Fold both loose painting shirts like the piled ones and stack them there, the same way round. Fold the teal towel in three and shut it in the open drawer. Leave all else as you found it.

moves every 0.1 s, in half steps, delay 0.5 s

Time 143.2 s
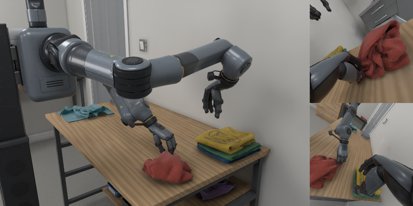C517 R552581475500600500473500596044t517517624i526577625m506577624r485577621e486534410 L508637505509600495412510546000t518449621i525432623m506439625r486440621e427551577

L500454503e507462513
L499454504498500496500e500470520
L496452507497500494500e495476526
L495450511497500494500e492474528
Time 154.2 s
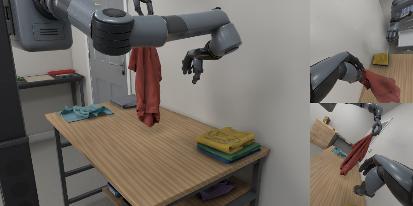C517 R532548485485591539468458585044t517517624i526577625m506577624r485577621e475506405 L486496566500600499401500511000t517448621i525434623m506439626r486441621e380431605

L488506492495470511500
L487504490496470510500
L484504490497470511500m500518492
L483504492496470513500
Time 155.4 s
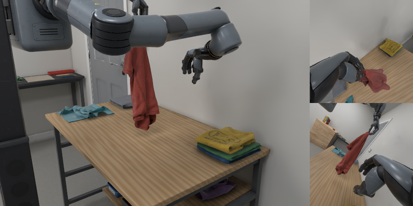C517 R532548485485591539468458585044t517517624i526577625m506577624r485577621e475506405 L479499561480596480419473448000t517448621i525434623m506439626r486441621e388423596

L480502486497480509500
L480502486497482506500
L479502488497484506500
L481502491497486506500
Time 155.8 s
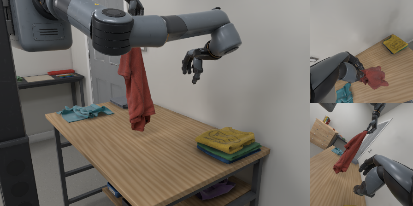C517 R532548485485591539468458585044t517517624i526577625m506577624r485577621e475506405 L474500557478594473433465435000t517448621i525434623m506439626r486441621e388420593

L489502495499492504500
hold
hold
hold
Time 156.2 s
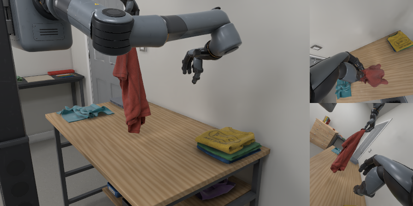C517 R532548485485591539468458585044t517517624i526577625m506577624r485577621e475506405 L470500554478592467446461426000t517447620i525434623m506439626r486441621e388419591

hold
hold
hold
hold
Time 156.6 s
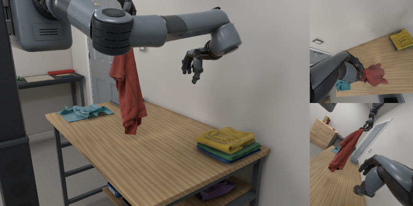C517 R532548485485591539468458585044t517517624i526577625m506577624r485577621e475506405 L467501552478591465452458423000t517447620i525434623m506439626r486441621e388418591

R500502500 L500502500
R500510500e500512500 L500510500e500508497
R500522500e500524500 L499522499e500520497
R500532500e500534500 L499532499e499534499
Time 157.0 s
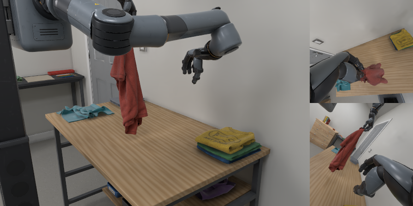C517 R532548485485591539468458585044t517517624i526577625m506577624r485577621e475506405 L467501552478591465452458423000t517447620i525434623m506439626r486441621e388418591

R500542500e500542500 L500540500e500540500
R500550500e499546501 L500550503e503544500
R500550500e499546501 L499548501e504544501
R499544501e500542500 L500542500e501542501
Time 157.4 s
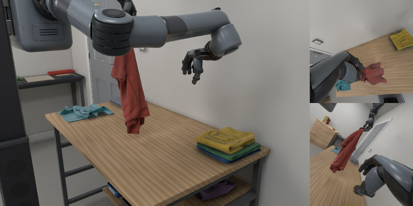C517 R532549485485591539468458585044t517517624i526577625m506577624r485577621e475507405 L467502552478591465452458423000t517447620i525434623m506439626r486441621e389419591

R499540501e500540500 L500540500e500540500
R500538500e500540500 L500540500e500540500
R500540500e500542500 L500540500e500540500
R500540500e499540499 L500538500e500540500
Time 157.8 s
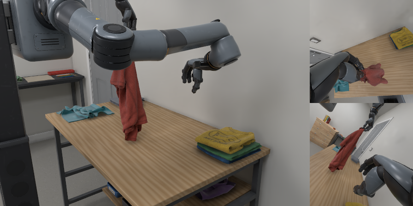C517 R532559485485591539468458585044t517517624i526577625m506577624r485577621e475516405 L467511552478591465452458423000t517447620i525434623m506439626r486441621e389427590

R500540500e499540499 L500540500e500540500
R499538499e499538499 L500538500e500540500
R497538500e499540499 L497538500e500540500
R499538501e500540500 L497538500e500540500
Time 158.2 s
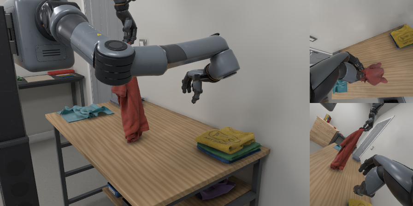C517 R532568485485591539468458585044t517517624i526577625m506577624r485577621e475525405 L467520552478591465452458423000t517447620i525434623m506439626r486441621e389436591

R500540500e500540500 L500538500e500540500
R500538500e500538500 L501538501e500540500
R500538500e500538500 L500538500e500540500
R500538500e500538500 L500538500e500540500
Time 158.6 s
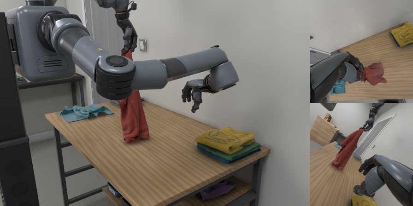C517 R532577485485591539468458585044t517517624i526577625m506577624r485577621e475534405 L467529552478591465452458423000t517447620i525434623m506439626r486441621e389445591

R500538500e500540500 L500538500e499540499
R500534500e501538499 L500536500e499540499
R500528500e500534497 L497528500e496538499
R500518500e500522497 L497516500e496524499
